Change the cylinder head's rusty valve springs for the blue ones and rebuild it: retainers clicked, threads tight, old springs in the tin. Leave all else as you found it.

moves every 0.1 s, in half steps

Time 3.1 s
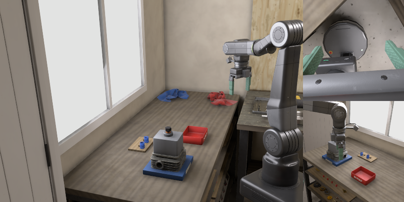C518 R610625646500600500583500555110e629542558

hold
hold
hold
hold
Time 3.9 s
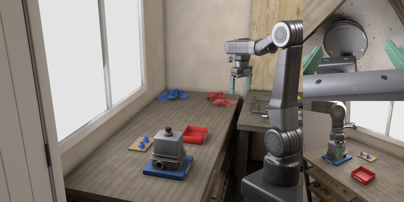C518 R611624645500600500584500555110e629542558

R479480487500510500460
R462488477500518500460
R441500467500526500474
R425512458500532500500
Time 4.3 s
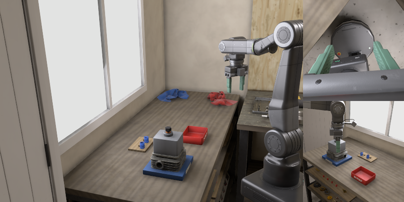C518 R601622639500600500591500541058e630541555

R418516454500536500500
R416516452500536500500
R416516452499536501500
R416518452500536503500
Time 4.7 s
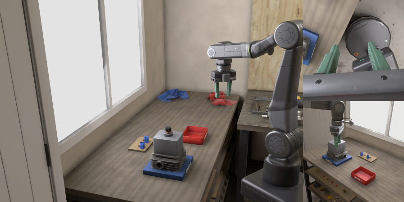C518 R585625630501600500598499519050e630541554

R416518452500538503500
R416518452499538501500
R415516454499536501500
R415516454500536500500
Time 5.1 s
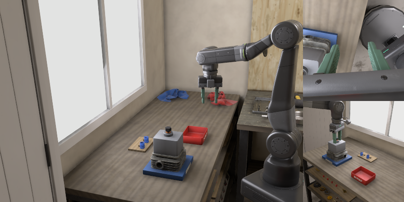C518 R564630619500600500599500487050e626542556

R416518452500538500500
R415518454499538501500
R415516454500536503500
R415516454500536503500
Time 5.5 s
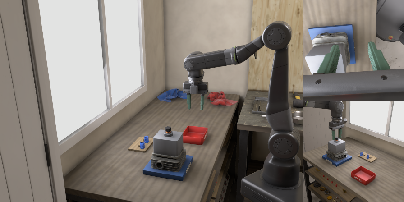C518 R548633610501600500593499464050e618543558

R416516452499536501500
R416518452499538501500
R416518452500538500500
R418516454500536500500
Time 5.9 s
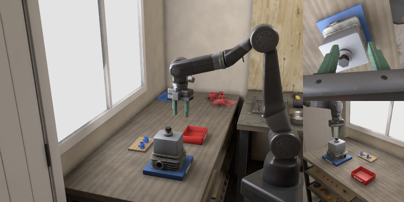C518 R527637598501600500577499437050e606545560

R425514458500534503500
R435512461500530503500
R455508473499522501500
R472506483499512501500
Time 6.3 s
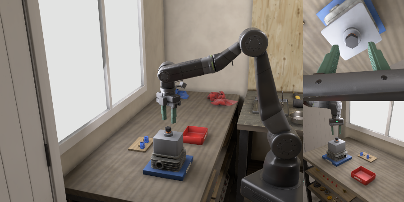C518 R515640592501600500564500423050e595548559

R490502494499506501500
hold
hold
hold
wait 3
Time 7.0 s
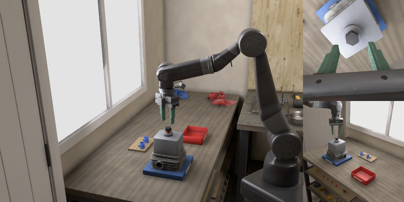C518 R514640591500600500562500422050e594548559

R506496500
hold
hold
hold
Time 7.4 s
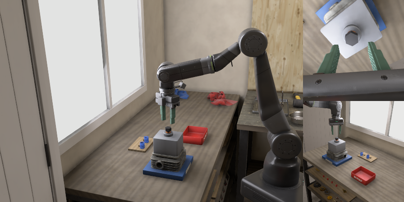C518 R514640591500600500562500422050e595548559

R503512503500500500490
R503526505
R502538507
R503542505
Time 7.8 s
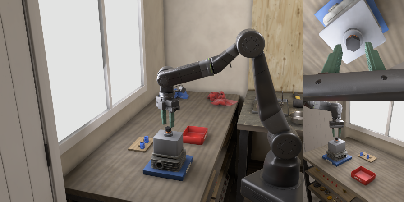C518 R514646592500600500562500422040e593549560

R503540503
R501528501501498501500
R503514500
R503504500
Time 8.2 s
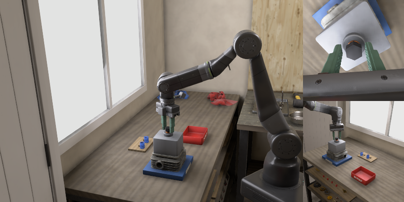C518 R514652592500600500563500422040e590550560

hold
R503498500500500500460
hold
hold
hold
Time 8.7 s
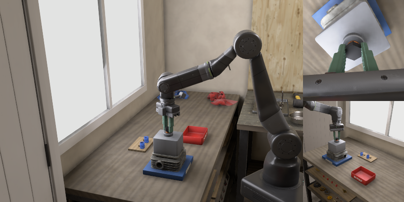C518 R514652592500600500563500422025e590550560

hold
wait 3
R501498501500456500500
R501498501500412500500
R501498501500394500500
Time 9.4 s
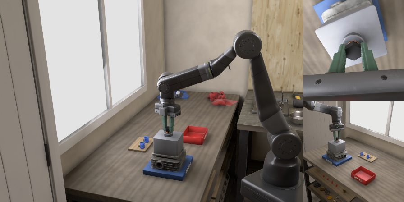C518 R514652592500600500584500446025e590550560

R501498501500392500500
R501498501500392500500
R503498500500392500500
R503498500500392500500
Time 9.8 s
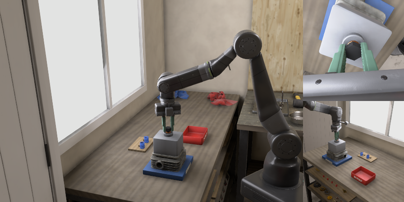C518 R514652592500600500599500513025e590550560

R503498500500392500500
R503498500500392500500
R503498500500392500500
R503498500500392500500
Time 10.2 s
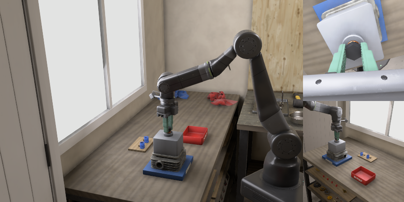C518 R514652592500600500550500586025e590550560

R503498500500392500500
R503498500500392500500
R501498501500392500500
R503498503500392500500
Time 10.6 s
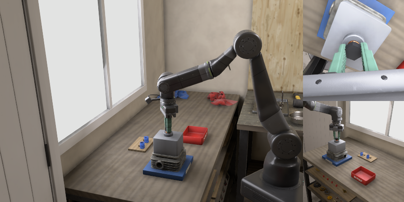C518 R514651592500600500472500596025e590550560

R503498503500392500500
R501498501500392500500
R501498501500392500500
R501498501500392500500
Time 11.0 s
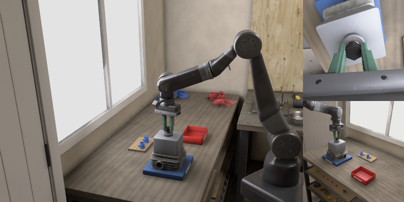C518 R514651592500600500411500546025e590550560

R501498501500392500500
R501498501500392500500
R501498501500392500500
R501498501500392500500
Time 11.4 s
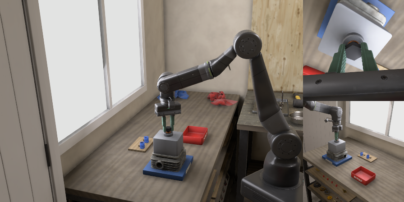C518 R514651592500600500405500468025e590550560

R501498501500392500500
R501498501500392500500
R501498501500400500515
R501498501500438500500
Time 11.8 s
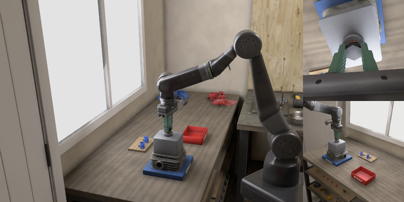C518 R514651592500600500449500414025e590550560

R501498501500478500500
hold
hold
R503500500
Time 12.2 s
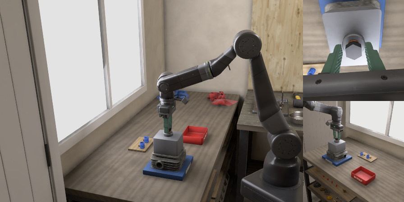C518 R514651592500600500465500406040e590550560

R503500500500508500500
R503500500500544500500
R503498500501584501500
R503498500501604501500
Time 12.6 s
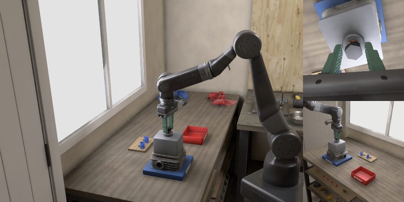C518 R514652592500600500437500422040e590550560

R503498500500608500500
R503498500500608500500
R503498500500608500500
R503498500500606500500
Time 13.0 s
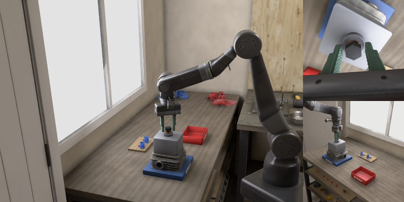C518 R514651592500600500400500492040e590550560

R501500501500606500500
R501500501500608500500
R503498500501608501500
R503498500501608501500
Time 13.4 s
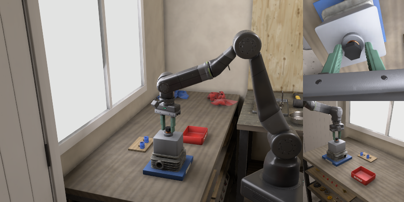C518 R514652592500600500425500566040e590550560

R503498500500608500500
R503498500500608500500
R503498500500606500500
R503498500499606501500
